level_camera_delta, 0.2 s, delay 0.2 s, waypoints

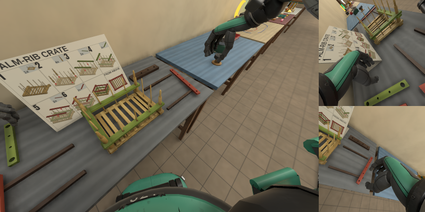R 222 199 419, 0 100 0, -55 0 84, 40, tips 14 19 124, 21 74 125, 4 74 125, -12 75 122, -28 77 109. L -519 337 167, 0 100 0, -76 0 -65, 41, tips 15 -19 125, 22 -74 126, 4 -75 126, -13 -74 121, -27 -77 109. Base. Head -14 44. Camera 465, 2 78 62, 100 -3 0

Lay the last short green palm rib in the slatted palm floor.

R500501500501500500501t500500500i500500500m500500500r500500500l500500500 L421535490499502501501t500500500i500500500m500500500r500500500l500500500 B500500500 E501497
